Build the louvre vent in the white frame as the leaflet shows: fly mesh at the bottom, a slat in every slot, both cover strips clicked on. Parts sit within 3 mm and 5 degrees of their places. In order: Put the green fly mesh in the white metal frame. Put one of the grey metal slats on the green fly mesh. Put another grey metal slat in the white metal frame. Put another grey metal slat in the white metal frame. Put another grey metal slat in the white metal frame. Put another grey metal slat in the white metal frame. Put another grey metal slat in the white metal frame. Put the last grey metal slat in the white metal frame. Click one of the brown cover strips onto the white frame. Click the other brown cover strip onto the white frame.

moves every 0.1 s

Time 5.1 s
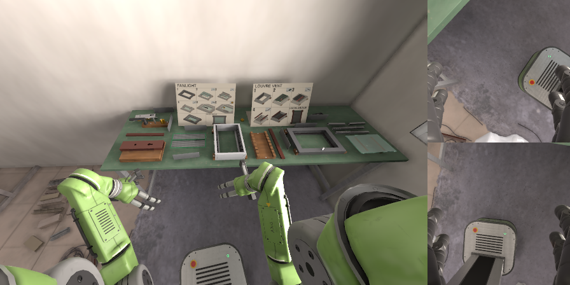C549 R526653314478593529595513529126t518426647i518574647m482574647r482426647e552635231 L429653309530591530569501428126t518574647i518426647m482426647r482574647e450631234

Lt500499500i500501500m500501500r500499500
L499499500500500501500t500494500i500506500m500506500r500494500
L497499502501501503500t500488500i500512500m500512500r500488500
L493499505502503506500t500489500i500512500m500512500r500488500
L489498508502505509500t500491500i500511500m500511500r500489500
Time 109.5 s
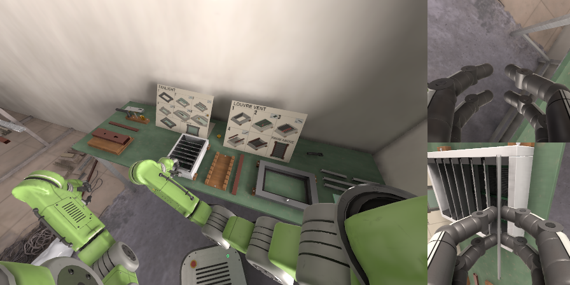C549 R450661344511581558475559423000t519494646i518508646m482507646r482493646e508634272 L360657306470592525472466590012t518514647i518486647m482486646r482515646e434633246

R501504501
hold
hold
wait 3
R502499499
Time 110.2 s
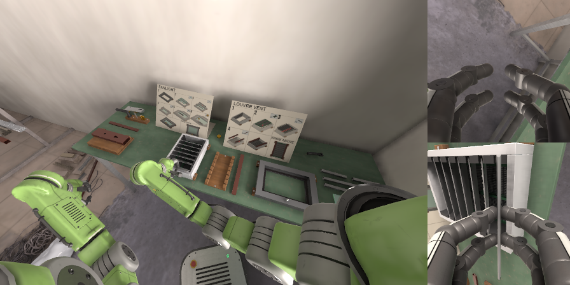C549 R450662344510581558475559423000t519494646i518508646m482507646r482493646e508634272 L360657306470592525472466590012t518514647i518486647m482486646r482515646e434632246

R503499499
hold
hold
hold
R501499500
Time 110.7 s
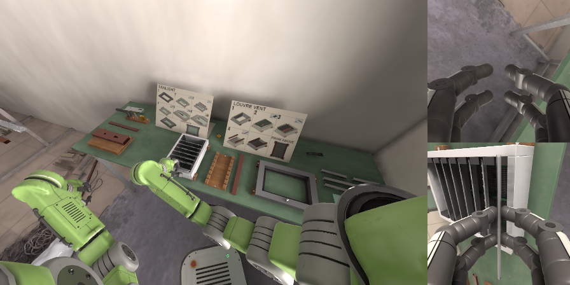C549 R450662344510581558475559423000t519494646i518508646m482507646r482493646e508634272 L360657306470592525472466590012t518514647i518486647m482486646r482515646e434633246

R501500501
R501502503500499500500
R501504504500499499500t500512494i500479489r500517492
R502506505
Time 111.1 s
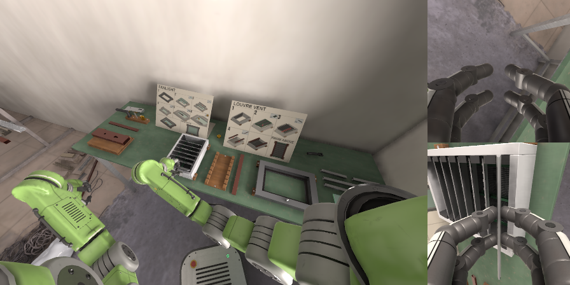C549 R450663346511581558476559423000t519494646i518508646m482507646r482493646e508634273 L360657306470592525472466590012t518514647i518486647m482486646r482515646e434632246

R503506505
R504506503
R504505502500500499500
R504504502500501498500
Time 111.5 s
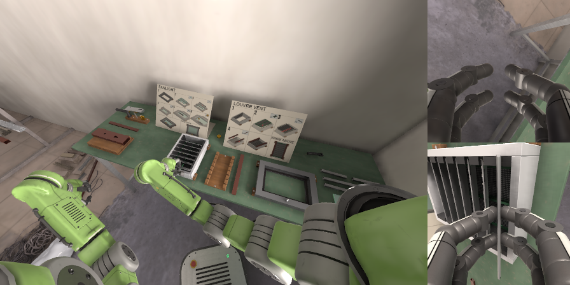C549 R451666348511581558476559423000t519493646i518508646m482507646r482493646e508634273 L360657306470592525472466590012t518514647i518486647m482486646r482515646e434632246

R502503502499502498500
R501504503499502497500
R500505504499502497500
R500505504499502497500
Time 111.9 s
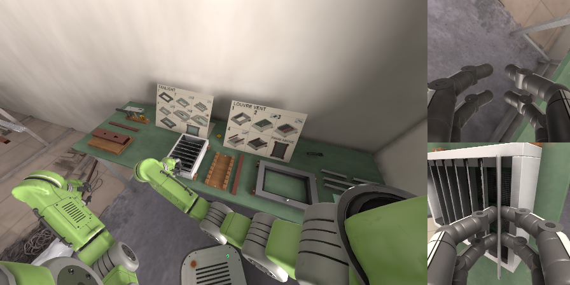C549 R451668350517581556477559422000t519493646i518508646m482507646r482493646e506633275 L360657306470592525472466590012t518514647i518486647m482486646r482515646e434633246

R500503503
R501502501
hold
hold
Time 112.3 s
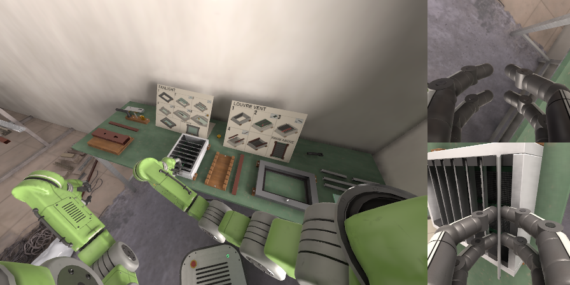C549 R451669350518581556477559422000t519493646i518508646m482507646r482493646e505632276 L360657306470592525472466590012t518514647i518486647m482486646r482515646e434633246

hold
R501498499500501500500t500509496i500484492m500486493r500513494
Rt500503499i500494498m500495498r500505498
R501497499t500499500i500501500m500501500r500499500
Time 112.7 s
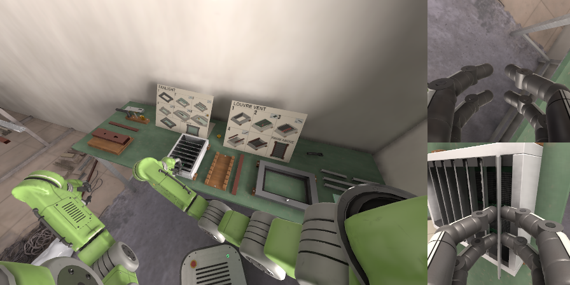C549 R451669350519581556476559423000t519493647i518509647m482508646r482492646e505632276 L360657306470592525472466590012t518514647i518486647m482486646r482515646e434632246

R501497498t500499500i500501500m500501500r500499500
R501496497t500498500i500502500m500501500r500498500
R500494497i500502500m500502500r500498500
R500492497498500501500t500495500i500504500m500504500r500496500
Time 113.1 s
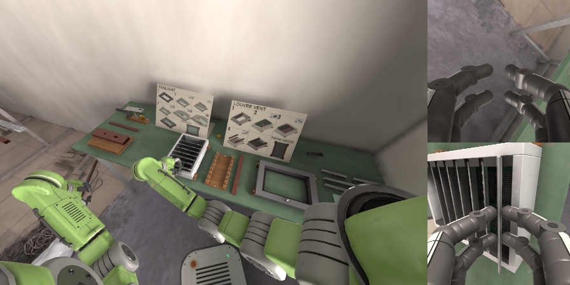C549 R451667350518581555476558422005t519490647i518511647m482510647r482490646e505631276 L360657306470592525472466590012t518514647i518486647m482486646r482515646e434632246

R500490497496500502500m500504500r500496500
R501490498493500502500
R501490500491501503500
R502492502490501504500t500499500m500501500
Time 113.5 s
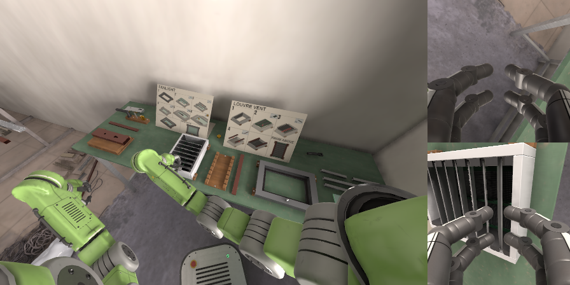C549 R450664349515587546473549417012t519486647i518514647m482514647r482486646e504629279 L360657306470592525472466590012t518514647i518486647m482486646r482515646e434633246

R502495503490501504500
R502496503492500503500
R502497502495500502500
hold
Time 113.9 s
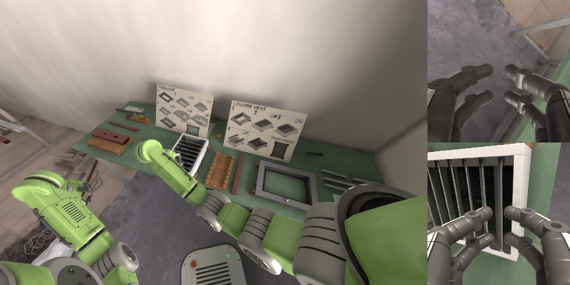C550 R451663350512592537472539413012t519486647i518514647m482514647r482486646e503626282 L360657306470592525472466590012t518514647i518486647m482486646r482515646e434633246

hold
R501499499
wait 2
R504498499499499501500
R508496499499497502500t500498500i500503500m500503500r500497500
